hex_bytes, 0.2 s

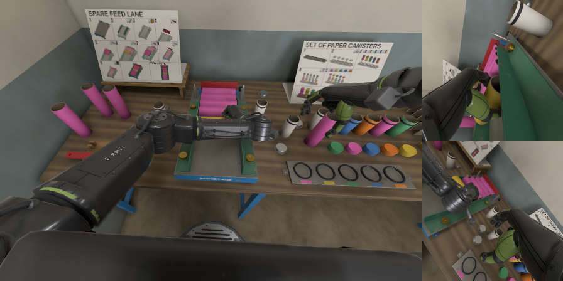R 286 315 283, 0 100 0, -37 0 93, 70, tips 15 4 124, 24 89 125, 6 90 125, -10 40 66, -21 39 59. L 66 507 448, -51 82 25, -7 25 -97, 47, tips 15 -15 124, 24 -77 125, 7 -78 126, -10 -43 56, -22 -42 51. Base. Head 3 55. Camera 607, 0 82 57, 100 0 0

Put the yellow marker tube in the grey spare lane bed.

80080080080080080043580080080080080080080080080080080080080080080081E81B82F800800800A93800800800800800800800800800800800800800800800800800800800800
